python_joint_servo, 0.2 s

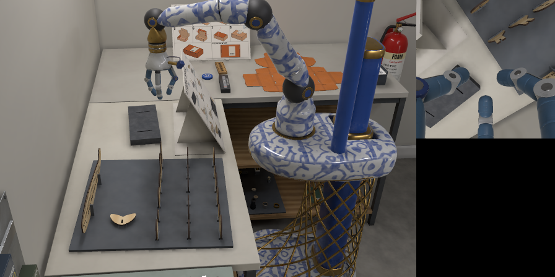R joints -24 28 -39 81 23 80 -41, 546 1 277, -2 9 -100, 91 41 2, 34, tips 0 -29 147, 20 12 147, -20 11 147. Torso joints 580. Base. Camera 518 1509 1030, -8 -84 -53, -100 9 1
arm.servo_j([-0.419, 0.488, -0.680, 1.410, 0.393, 1.396, -0.712])
arm.gripper.move(0.034)
arm.move_thumb(0.000, -0.029, 0.147)
arm.move_index(0.020, 0.012, 0.147)
arm.move_middle(-0.020, 0.011, 0.147)
torso.move(0.580)
base.move(0.000, 0.000, 0.000)

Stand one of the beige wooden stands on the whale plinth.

arm.servo_j([-0.480, 0.532, -0.673, 1.439, 0.448, 1.321, -0.513])
arm.gripper.move(0.020)
arm.move_thumb(0.000, -0.020, 0.145)
arm.move_index(0.013, 0.007, 0.144)
arm.move_middle(-0.013, 0.007, 0.144)
